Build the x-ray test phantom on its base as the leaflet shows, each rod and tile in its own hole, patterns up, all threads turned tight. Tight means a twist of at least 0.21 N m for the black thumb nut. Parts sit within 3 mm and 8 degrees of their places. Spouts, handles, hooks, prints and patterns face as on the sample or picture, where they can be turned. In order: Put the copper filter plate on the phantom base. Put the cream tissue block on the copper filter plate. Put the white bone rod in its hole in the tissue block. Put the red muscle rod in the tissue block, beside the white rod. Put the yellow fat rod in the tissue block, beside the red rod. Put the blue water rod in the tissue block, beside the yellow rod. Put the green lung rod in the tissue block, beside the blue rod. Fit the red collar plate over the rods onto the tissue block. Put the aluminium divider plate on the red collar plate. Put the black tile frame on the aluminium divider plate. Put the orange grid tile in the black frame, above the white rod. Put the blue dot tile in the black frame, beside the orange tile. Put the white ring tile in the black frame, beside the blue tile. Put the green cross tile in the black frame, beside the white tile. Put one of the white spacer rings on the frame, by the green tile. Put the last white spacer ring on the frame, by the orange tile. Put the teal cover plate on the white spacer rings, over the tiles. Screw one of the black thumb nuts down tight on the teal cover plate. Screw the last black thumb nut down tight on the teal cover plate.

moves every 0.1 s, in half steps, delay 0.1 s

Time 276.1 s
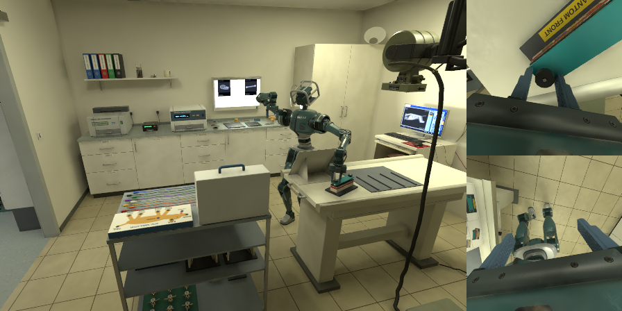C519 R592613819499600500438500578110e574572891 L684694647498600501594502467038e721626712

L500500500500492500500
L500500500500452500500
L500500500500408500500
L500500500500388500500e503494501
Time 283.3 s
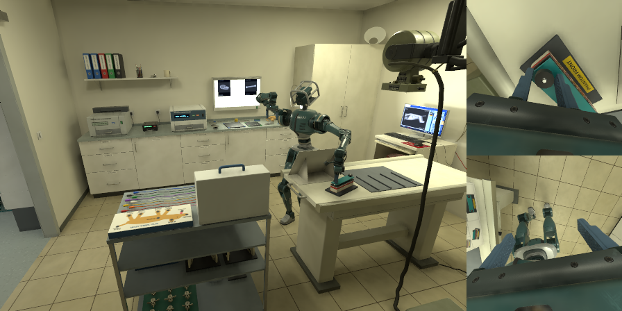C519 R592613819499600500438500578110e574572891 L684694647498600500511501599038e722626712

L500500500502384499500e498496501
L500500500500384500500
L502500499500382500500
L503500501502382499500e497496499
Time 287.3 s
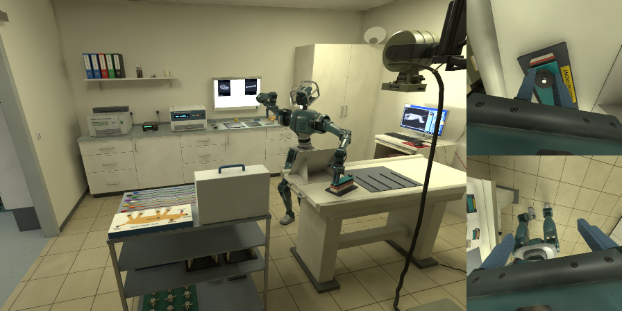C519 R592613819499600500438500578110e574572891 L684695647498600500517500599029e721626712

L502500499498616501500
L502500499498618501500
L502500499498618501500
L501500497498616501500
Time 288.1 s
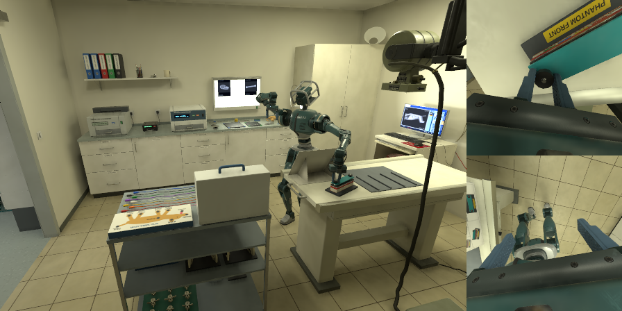C519 R592613819499600500438500578110e574572891 L684695647499600501596501471029e721626712

hold
hold
L499500498500498500508
hold
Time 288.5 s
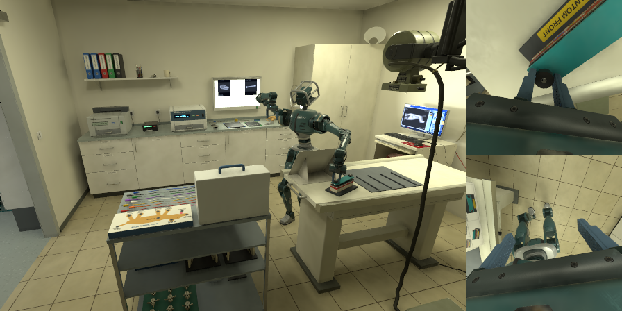C519 R592613819499600500438500578110e574572891 L684695647499600501594501466029e721626712

hold
hold
L500500500500492500500
L500500500500452500500
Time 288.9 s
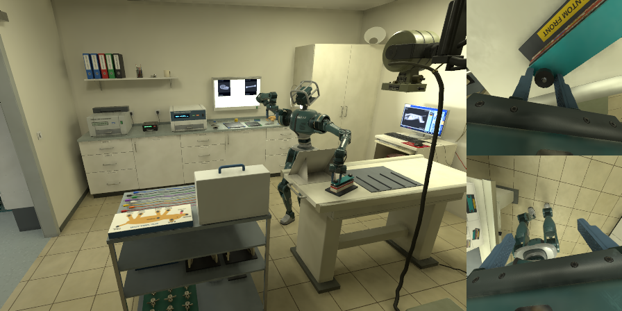C519 R592613819499600500438500578110e574572891 L684695647499600501595501468037e721626712

L500500500500408500500
L501500502500388500500
L501500502502384499500
L500500500502382499500
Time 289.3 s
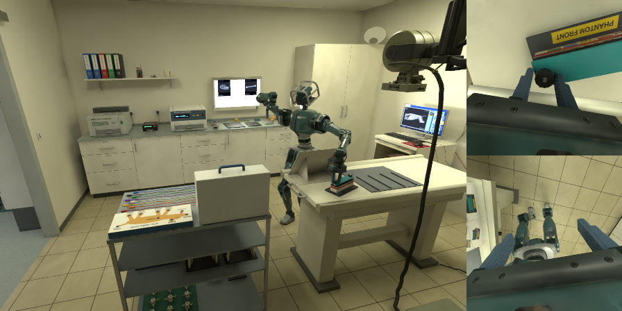C519 R592613819499600500438500578110e574572891 L684695647498600500594502534037e721626712

L499500498500382500500e500494500
L500500500500384500500
L500500500500384500500
L500500500502382499500
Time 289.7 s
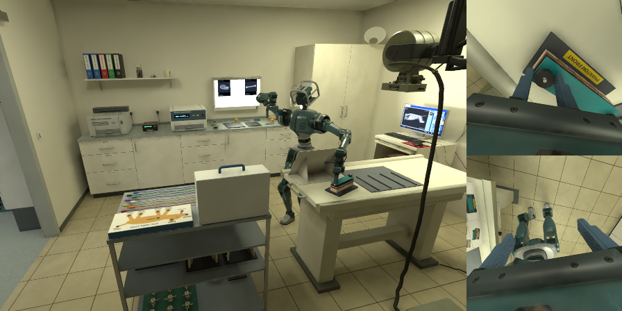C519 R592613819499600500438500578110e574571891 L684695647498600500533501594037e721626712

L500500500502382499500
L500502500502384499500e499496503
L500500500500384500500
L500498500500382500500
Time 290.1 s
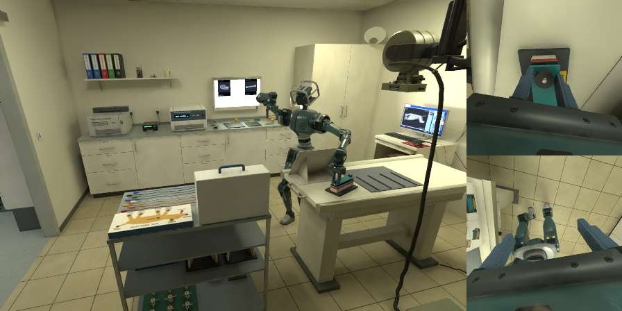C519 R592613819499600500438500578110e574571891 L684695647499600500448499585037e721625712

L501500502500382500500
L500500500502384499500e498496501
L500500500502384499500
L500500500500384500500
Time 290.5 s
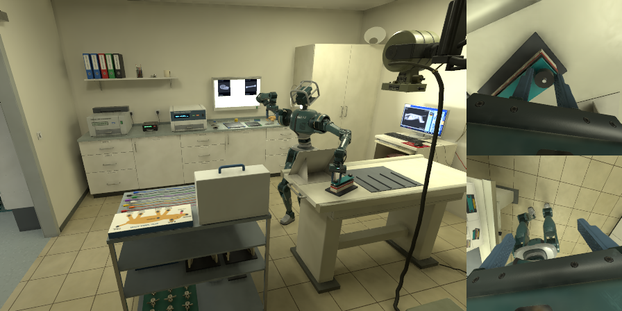C519 R592613819499600500438500578110e574572891 L684695647499600500401499513037e721625711

L500500500500384500500
L500500500500382500500e496494497
L500500500500382500500
L500500500500384500500
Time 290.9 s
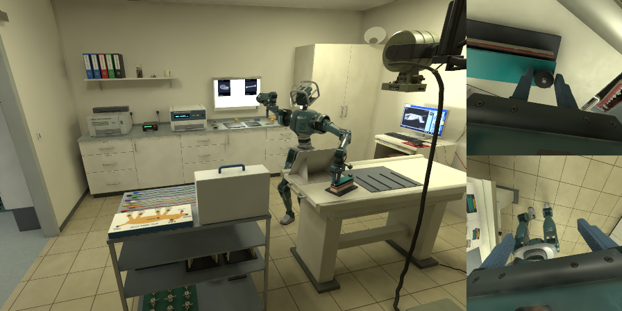C519 R592612819499600500438500578110e574571891 L684695647499600500427500431037e721625711

L500502500500384500500
L500500500502382499500
L500500500502382499500
L500500500500384500500e503496501
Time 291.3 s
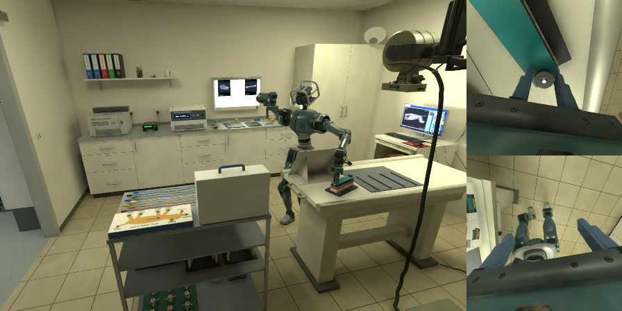C519 R592613819499600500438500578110e574571891 L684695647499600501508501400037e720625711

L500500500500392500490
L500498500500432500500
L500500500500476500500
hold
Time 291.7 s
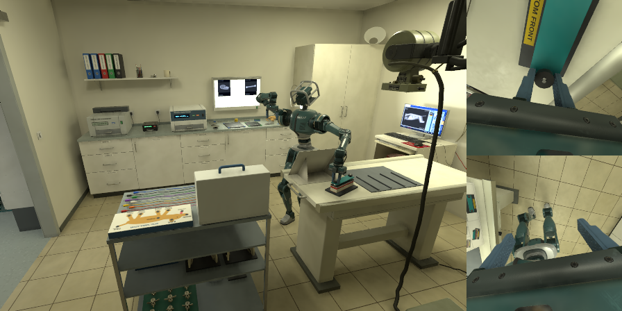C519 R592613819499600500438500578110e574572891 L684695647499600501565501424030e721625711

L500500500500508500500
L500500500500550500500
L500500500498594501500
L500500500498614501500e502498499
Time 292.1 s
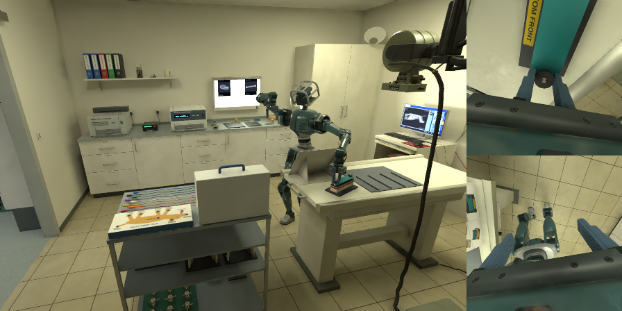C519 R592613819499600500438500578110e574572891 L684695647499600501543501410030e721625712

L500500500500616500500
L500500500500616500500
L500500500498618501500
L500500500498618501500e502496499
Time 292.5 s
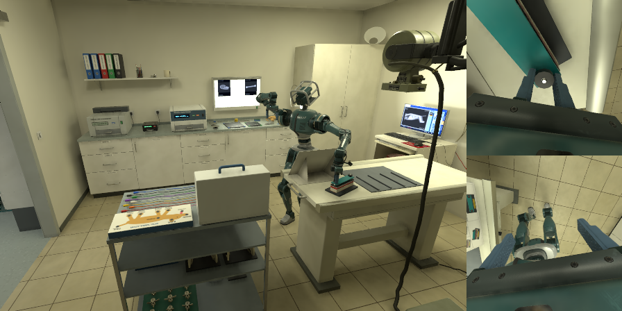C519 R592613819499600500438500578110e574572891 L684695647499600501458500409030e721626712

L500500500500616500500
L500500500500616500500
L500500500498618501500
L500500500498618501500
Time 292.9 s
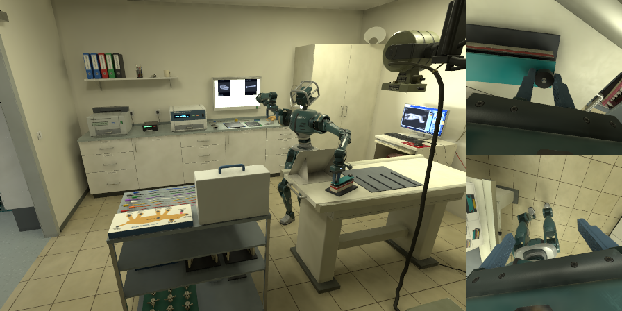C519 R592613819499600500438500578110e574572891 L684695647499600500403499475030e721626712

L500500500500616500500e501498502
L500500500500616500500
L500500500500618500500
L500500500500618500500
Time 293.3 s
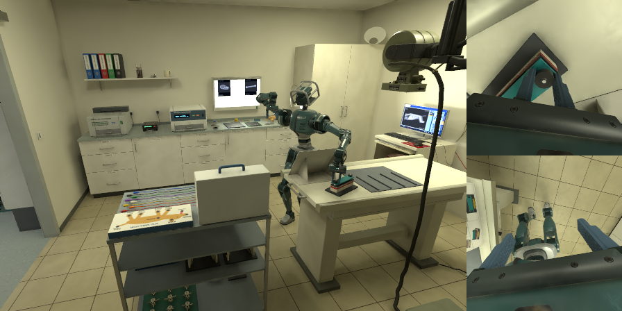C519 R592613819499600500438500578110e574572891 L684695647499600500419499559030e721626712

L500500500498616501500e502498499
L500500500498616501500
L500500500500618500500
L500500500500618500500
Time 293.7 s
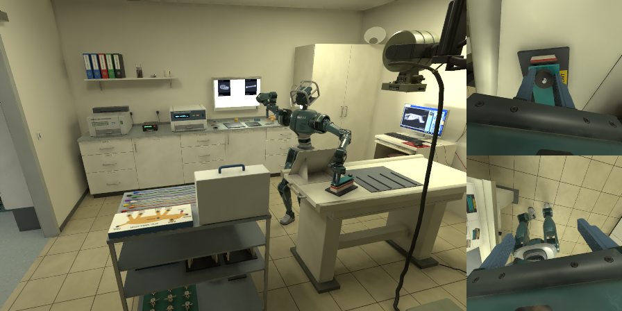C519 R592613819499600500438500578110e574572891 L684695647498600500494500600030e721626712

L500500500500616500500e497496499
L500500500498616501500
L500500500498618501500
L500500500498618501500
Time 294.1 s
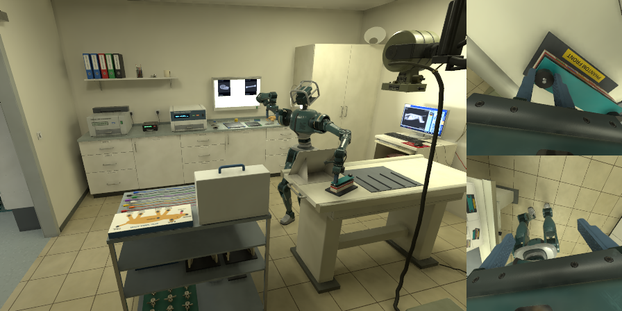C519 R592613819499600500438500578110e574571891 L684695647498600500574501567030e721626712

L500500500500616500500
L500500500498616501500
L499500498498610501500e499498498
L499500498500568500500
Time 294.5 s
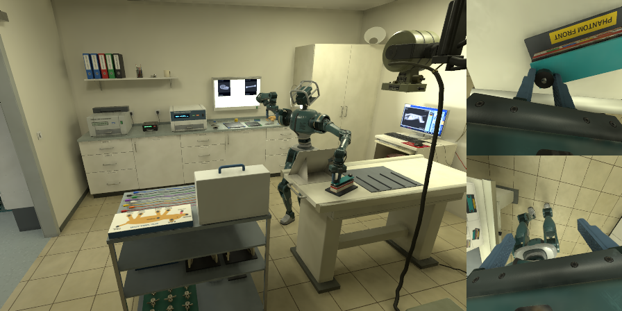C519 R592613819499600500438500578110e574572891 L684695647499600500599502486030e721626712

L499500498500524500500
hold
hold
L499500498500500500507
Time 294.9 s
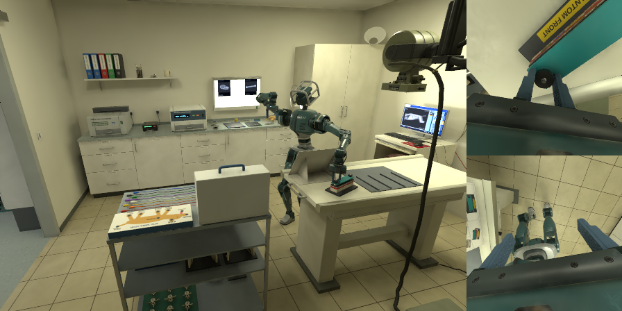C519 R592613819499600500438500578110e574572891 L684695647499600501594501466030e721626712

hold
hold
L499500498498498501500
hold
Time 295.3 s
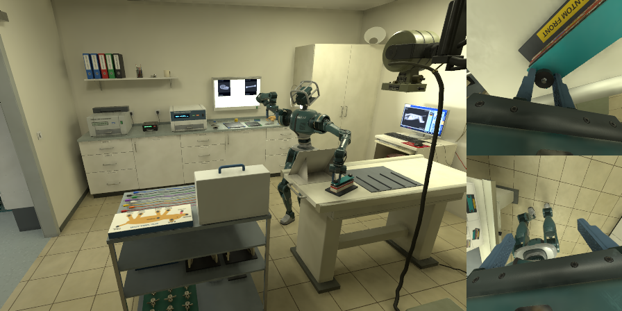C519 R592613819499600500438500578110e574572891 L684695647499600501594502466033e721626712

L500500500
L501500502500492500500
L503500501500452500500
L502500499502406499500
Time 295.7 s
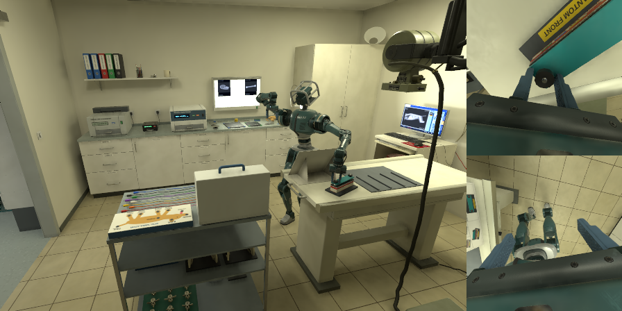C519 R592613819499600500438500578110e574572891 L684695647498600500598502482037e721626712

L500500500502386499500e497498499
L498500501500384500500
L500500500500384500500
L500500500502384499500e498498501
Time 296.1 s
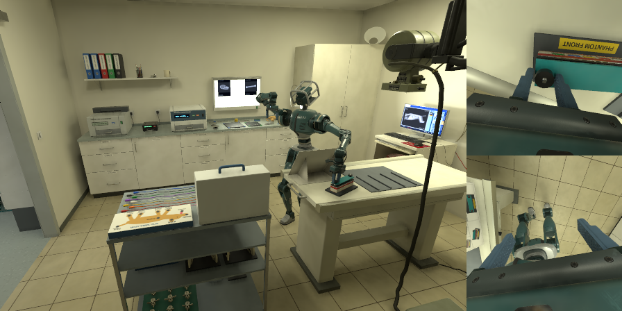C519 R592613819499600500438500578110e574572891 L684695647498600500577501563037e721626712

L500500500502384499500
L500500500500382500500
L500500500500382500500e503496501
L500500500502384499500
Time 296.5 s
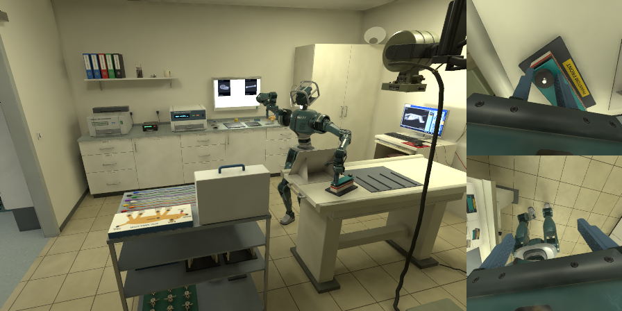C519 R592613819499600500438500578110e574572891 L684695647498600500500500600037e721626712

L500500500502384499500
L500500500500382500500
L500500500500382500500e500494500
L500500500500384500500
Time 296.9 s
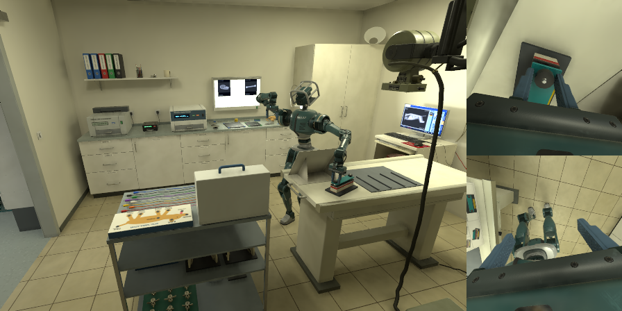C519 R592613819499600500438500578110e574572891 L684695647499600500422499563037e721625712

L500500500500384500500
L500502500502384499500
L500500500503382501500
L500500500500382500500e500494500
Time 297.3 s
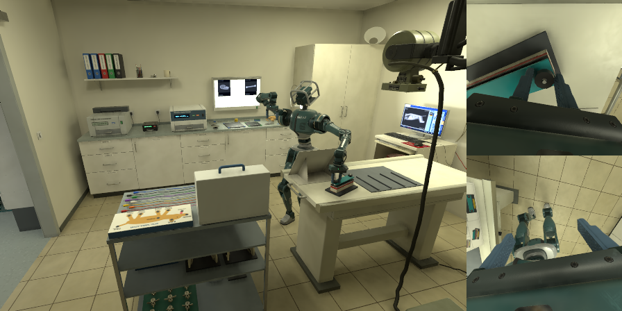C519 R592613819499600500438500578110e574572891 L684695647499600501402499480037e720626712

L500500500500384500500
L500498500500384500500
L500500500502384499500
L500500500502384499500
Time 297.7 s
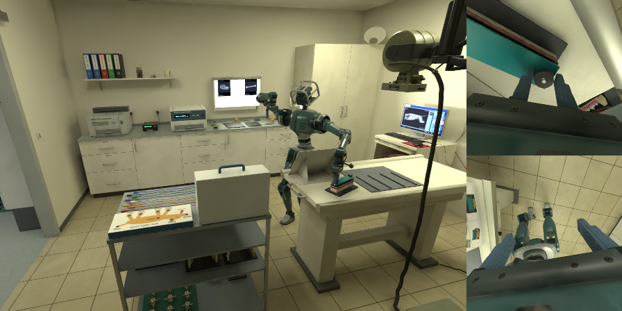C519 R592613819499600500438500578110e574572891 L684695647499600501453500412037e720625711

L500500500500382500500e503496501
L500500500500382500500
L500500500500384500500
L498500501500392500483
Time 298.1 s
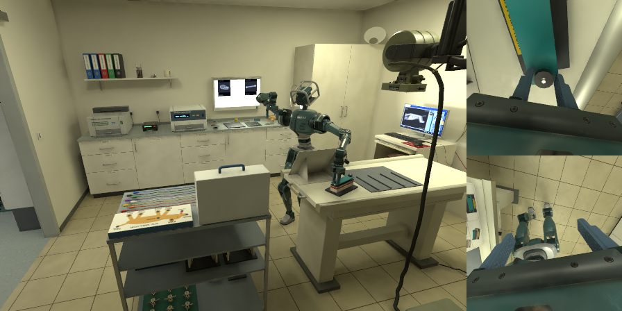C519 R592613819499600500438500578110e574572891 L684695647498600500539501408037e721625711

L500500500500432500500
L502500499500476500500
hold
hold
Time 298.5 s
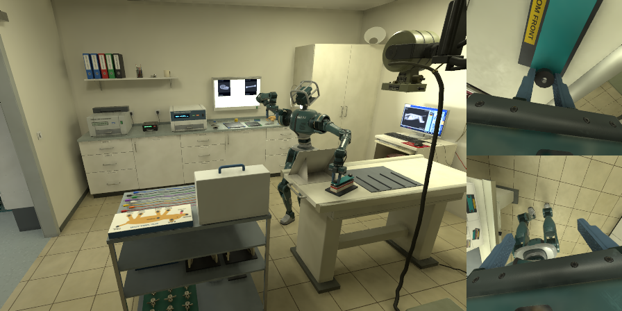C519 R592613819499600500438500578110e574572891 L684695647498600500565501424031e721625712

hold
L501500502500550500500e499492498
L500500500500598500500
L500500500500616500500
L502500499498618501500
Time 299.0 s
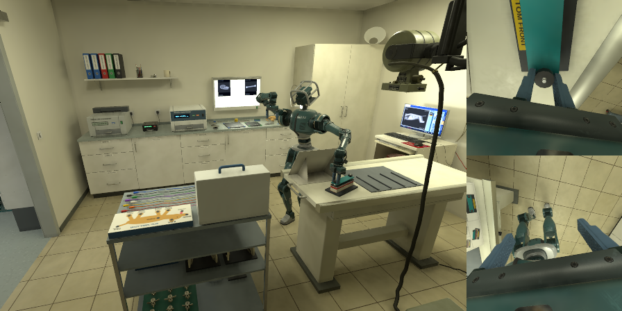C519 R592613819499600500438500578110e574572891 L684695647499600501512501401031e720625711

L502500499498616501500
L502500499498616501500
L502500499498616501500e504494503
L502500499498618501500
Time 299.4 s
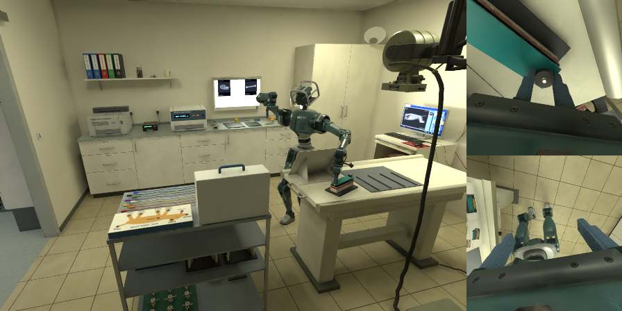C519 R592613819499600500438500578110e574572891 L684695647499600501431500427031e720625711

L501500497497618502500
L501500497497616502500
L501500497497616502500
L499500498497618502500
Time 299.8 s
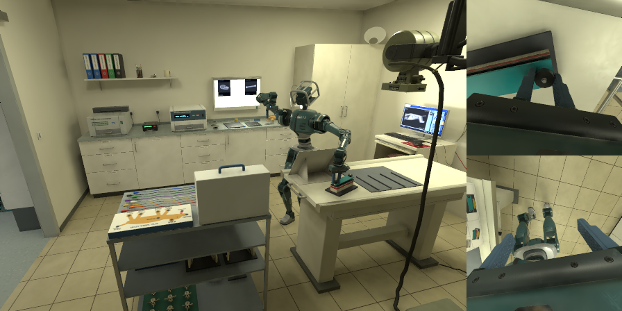C519 R592613819499600500438500578110e574572891 L684695647499600500400499508031e721626712

L499500498499618503500e504498503
L499500498499616503500
L499500498499616503500
L499500498499618503500
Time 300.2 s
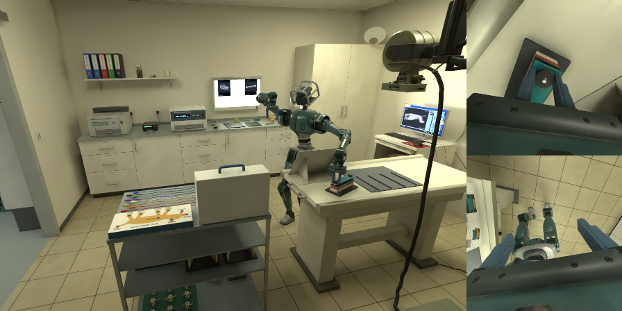C519 R592613819499600500438500578110e574572891 L684695647499600500443499582031e721626712

L499500498499618503500e500496500
L499500498499616503500
L499500498498616501500
L499500498498618501500
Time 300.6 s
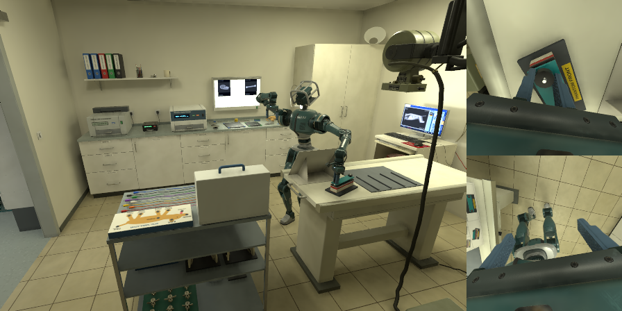C519 R592613819499600500438500578110e574572891 L684695647498600500527500596030e721626712

L498500501498618501500
L500500500498618501500e500494500
L498500501498618501500
L500500500498614501500
